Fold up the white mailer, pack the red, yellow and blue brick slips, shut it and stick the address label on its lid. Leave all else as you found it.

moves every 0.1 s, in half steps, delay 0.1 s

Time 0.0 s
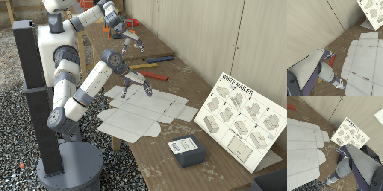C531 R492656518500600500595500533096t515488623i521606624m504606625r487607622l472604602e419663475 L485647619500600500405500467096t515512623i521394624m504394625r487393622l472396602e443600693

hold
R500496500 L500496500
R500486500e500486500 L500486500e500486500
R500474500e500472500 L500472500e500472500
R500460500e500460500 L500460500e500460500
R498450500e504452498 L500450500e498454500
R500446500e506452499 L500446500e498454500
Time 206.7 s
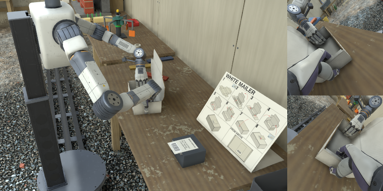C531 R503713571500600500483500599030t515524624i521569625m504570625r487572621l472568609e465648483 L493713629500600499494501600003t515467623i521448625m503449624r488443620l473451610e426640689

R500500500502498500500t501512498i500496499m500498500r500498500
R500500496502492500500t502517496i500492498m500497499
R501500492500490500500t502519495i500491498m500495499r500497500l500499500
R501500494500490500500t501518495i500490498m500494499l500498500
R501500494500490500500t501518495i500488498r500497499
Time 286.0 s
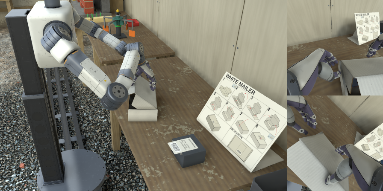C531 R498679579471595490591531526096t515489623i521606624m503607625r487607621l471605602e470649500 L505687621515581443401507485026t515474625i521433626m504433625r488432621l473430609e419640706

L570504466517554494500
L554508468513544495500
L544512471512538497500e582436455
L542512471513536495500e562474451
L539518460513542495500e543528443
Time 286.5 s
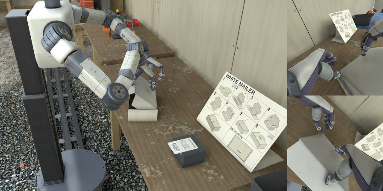C531 R498679579471595490591531526096t515489623i521606624m503607625r487607621l471605602e470649500 L519688613495587451405511529026t515474625i521433626m504433625r488432621l473430609e445620699

L534526452513546495500e536558432
L529534443515552496500
L526540437517560494500
L518546430519568494500
L510546431521570492500
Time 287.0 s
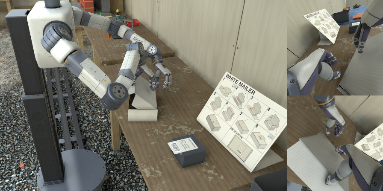C531 R498679579471595489591531526096t515489623i521606624m503607625r487607621l471605602e470649500 L527695602482593467425508566026t515474625i521433626m504433625r488432621l473430609e455630680

Rt499503500 L499540441517560492500
L486530462513540495500
L478520479506522497500
Rt498504501 L477512491
Rt498503500 L482508496
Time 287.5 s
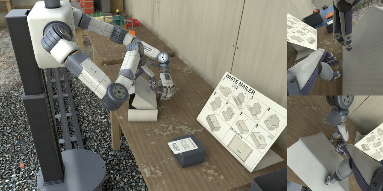C531 R498679579471595490591531526096t516489623i521606624m503607625r487607621l471605602e470649500 L526703590475596487458502591026t515474625i521433626m504433625r488432621l473430609e463634657

L490504499
Rt499504501
hold
Rt499504501 Lt501500500
hold
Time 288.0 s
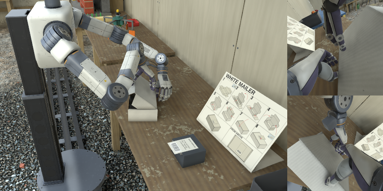C531 R499679579471595490591531526096t515488622i521606624m503607625r487607621l471605602e470649500 L523704589476596488461502592026t514474624i521433626m504433625r488432621l473430609e462635659

hold
hold
Lt502500500
Rt499504501
hold
Lt503500500
Rt500504501
hold
Lt503501500
hold
hold
hold
hold
hold
hold
hold
hold
Lt503501501
hold
hold
hold
Lt504501500
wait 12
Rt499504500
hold
hold
Rt499504501
hold
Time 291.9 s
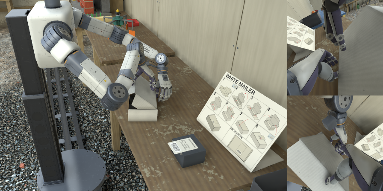C531 R499679579471595490591531526096t515488622i521606624m503607625r487607621l471605602e470649500 L523704589476596488461502592026t515474624i521433626m504433625r488432621l473430609e462635659

hold
Rt499504501
hold
Lt503501500
hold
hold
hold
hold
hold
hold
hold
hold
hold
hold
hold
Rt500504501
hold
hold
hold
Lt503501501
hold
hold
hold
hold
Lt503501500
hold
hold
hold
hold
hold
Lt503501500
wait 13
Rt499504500
R496502500500504500500
R488502501500514500500t499504501 Lt502501500
R480502502500522498500
R475502503500526498500
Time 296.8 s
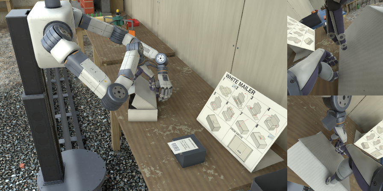C531 R498679579470595491592531523096t514490622i521606624m503607625r487607621l471605602e469650501 L523704589476596488461502592026t515474624i521433626m504433625r488432621l473430609e462635659

R474500501500528500500e495510507
R474500501500526500500t501501500e499504506
R480500502500520500500e504498502
R490500501500512500500t502500500 Le504492500
R498500500500504500500 Lt502500500
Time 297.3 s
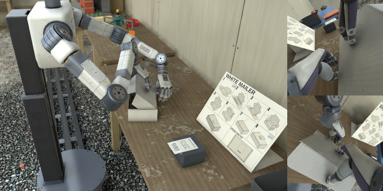C531 R492679580470595498595531502096t514492623i521606624m503607625r487607621l471605602e469652502 L523704589476596488461502592026t515474624i521433626m504433625r488432621l473430609e462635659

R500500500
Rt501500500
hold
Rm501499500
hold
hold
hold
Lt503501501
hold
Rm500500501
hold
hold
Rm499499500 Lt502500500
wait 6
Rm501500500
hold
hold
hold
Lt502501500
Rm500499500 Lt502501499
hold
hold
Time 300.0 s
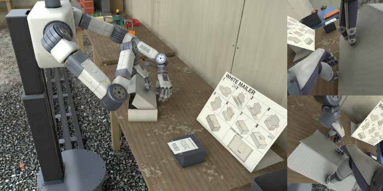C531 R492679580470595498595531501096t516491623i521606624m504606625r487607621l471605602e469651502 L523705589476596488461502592026t515474624i521433626m504433625r488432621l473430609e462634659

hold
hold
hold
Lt501501501
Rt500501500m499500500
hold
L500500500t502501501
hold
Rm500499500
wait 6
Lt501501500
hold
Rm501499500
Rm501499500
Rt499501500m501499501 Lt501500500
hold
Rm500499501
hold
hold
hold
Rt500500501
Rm499499500
Lt501501500
Rt501501500 Lt501501499
hold
hold
hold
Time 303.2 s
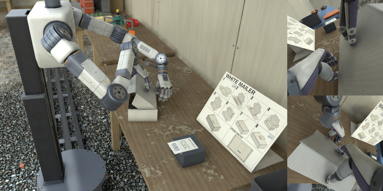C531 R492679580470595498595530501096t515492623i521606624m504606626r487607621l471605602e469651502 L523705589476596488460502592026t515474623i521433626m504433625r488432621l473430609e462634659

Rm500500499
Lt501500501
hold
hold
hold
hold
hold
Rm500500501
hold
hold
hold
Rt501500500
hold
hold
hold
Rm501499500 Lt501501501
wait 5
Rt500501500 Lt502501500
hold
Rm500499499 Lt502500499
hold
Rm499500500
Lt501501500
R498500500500500498500t499506503i500495501m500494501r500496500l501498501
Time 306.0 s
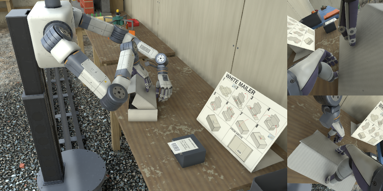C531 R492679580469595498595531501096t516492623i521606624m504606625r487607621l471605602e469651502 L523705589476596488460502592025t515473624i521433626m504433625r488432621l473430609e462634659

R496506500502500486500t499507502i500483501m500487500r500488500l501491505
R494516499502502470500t499505501m500487500r500488500
R490518499502502466500t500501500i500487500m500487500r500488500l500493503
R492514499502500470500m500487500r500488500l500492503
R496512500503500476500i500493500m500494500r500495500l500492502
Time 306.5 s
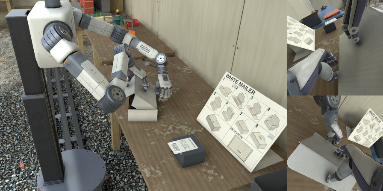C531 R491681580487599499599513501083t515493624i521590625m504591625r487591622l472594607e466653500 L523704589476596488460502592025t515474624i521433626m504433625r488432621l473430609e462634659

R500512500503500478500t500507501i500497500m500501500r500495500l500492502
R502512500501500478500t500513502i500497500m500503500
R502512498501500478500i500497500m500499500r500496500l500497500 Lt501501501
R504512498500500480500
R506510499502500482500i500497500r500498500l500499500
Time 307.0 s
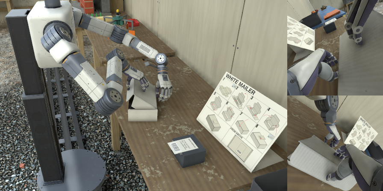C531 R492684580505600500600495501072t515499625i521584625m504588625r487583622l472584609e464654498 L523704589476596488460502592025t515474624i521433626m504433625r488432621l473430609e462634659

R508510499502500484500t501506500m500498500r500498500l500499500
R510510499502500486500
R510510499502500486500
R512510499501500488500
R512510497501502490500e502496496
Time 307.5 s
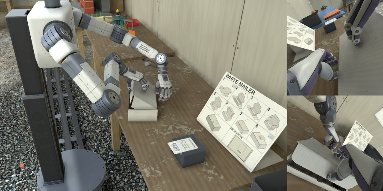C531 R494685580517599502599483501068t514500624i521581625m504586625r487581622l472583609e462655496 L523704589476596488461502592025t515474625i521433626m504433625r488432621l473430609e462634659

R510508499e504496496
Rt501507501
R506502499498500498500t501508501i500499500 Lt502501500
Rt501512501i500495500m500497500r500497500l500497500
Rt501513501m500496500
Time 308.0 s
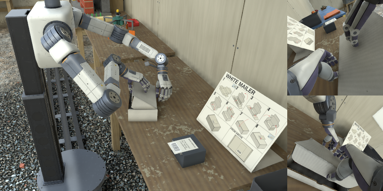C531 R495686580520598502598480501069t514500624i521581625m504586625r487581622l472583609e462655496 L523704589476596488461502592025t515474625i521433626m504433625r488432621l473430609e462634659

R502500500500500500500t501514500i500495500m500496500
Rt501515500i500496500m500496500r500498500l500498500 Lt502502500
Rt501515499i500495499m500496499r500497500l500497500
Rt501516499i500492499m500495499r500495500l500495500
Rt501516499i500490499m500494500r500495500l500495500
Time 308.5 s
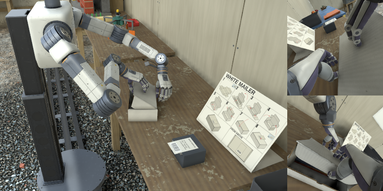C531 R495686580519598502598481501052t514510625i521575625m504579624r487577622l472578609e462655496 L523704589476596488461502592026t515474624i521433626m504433625r488432621l473430609e462634659

Rt502516498i500489499m500493500r500494500l500495500
Rt502516498i500488499m500493500r500494500l500495500 Lt502501500
Rt501512498r500494500l500495500
Rt501506499i500493499m500496500r500498499
R496506500t501501500i500496499m500498500r500498499 L500500502
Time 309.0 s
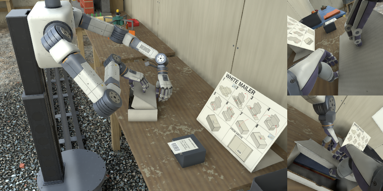C531 R496686580521598502598479501038t515519624i521570625m504573625r487570622l472570609e462655496 L523705589476596488461502592026t515474624i521433626m504433625r488432621l473430609e462634659

R498508500t501499500i500497500m500499500r500499500
R500508500500500500500t501499500i500497500r500501500
R502508500t500501500i500498500
Rt500502500m500500501r500501500
Rm500501500
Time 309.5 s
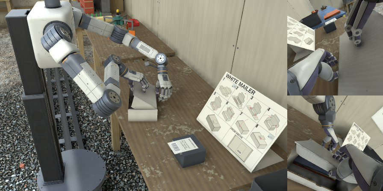C531 R496686580522598502598478501045t514512624i521571625m504573625r487570621l472569609e462655496 L523704589476596488460502592025t515473624i521433626m504433625r488432621l473430609e462634659

Rt501503500i500499500 Lt501502501
Rt501503500
hold
R502508500498500500500t501503500
R500510500498500496500i500499500
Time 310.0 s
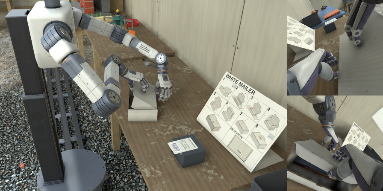C531 R496686580521598502598479501047t514510624i521571625m504574625r487570622l472569609e462655496 L523704589476596488461502592026t515474625i521433626m504433625r488432621l473430609e462634659

R496516500501500490500
R492520499502500484500
R490524499502500482500
R490526499500500482500
R488526499500500482500
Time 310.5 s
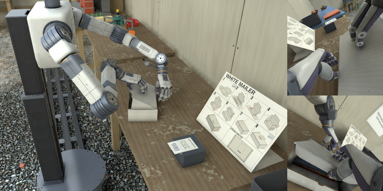C531 R494689580532595503595468501048t514509624i521571625m504574625r487570622l472569609e460657495 L523704589476596488461502592026t515474625i521433626m504433625r488432621l473430609e462634659

R490522499502500486500i500499500
R490520499501500490500m500499500
Rr500499500
Rr500499500
hold
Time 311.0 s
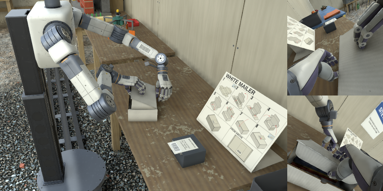C531 R493691580543590504590457500051t515510624i521575626m504577626r487574622l472569609e456659495 L523704589476596488460502592026t515474625i521433626m504433625r488432621l473430609e462634659

hold
R494510499496502516500t500502500i500497500m500497500r500499500 Lt501502500
R490504501493502525500t500501500i500499500m500499500e513496512
R488502501492502535500t500498500i500501500m500501500r500501500l500502500e517494512
R486500498496500538500t500497500i500502500m500501500r500502500l500504500e513492508
R480502498498500534500t500496500i500505500m500504500r500506499l500509500
